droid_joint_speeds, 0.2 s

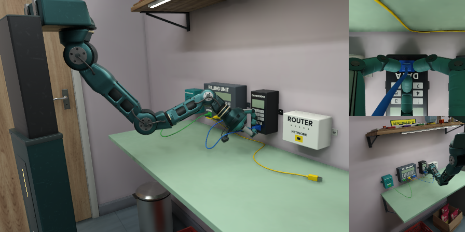R joints 35 33 82 -21 -70 -63, 625 -371 97, 84 -21 -50, 45 78 43, 23, tips 0 -20 137, 18 10 136, -17 10 136. Torso joints 661. Base. Camera -346 -996 420, 64 74 -22, 75 -66 -6

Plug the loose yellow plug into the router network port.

[-0.23, -0.04, 0.24, -0.50, -0.47, 0.57, 0.84, 0.000, 0.000, 0.000, 0.000, 0.000, 0.000, 0.000, 0.000, 0.000, 0.000, -0.002, 0.000, 0.00]
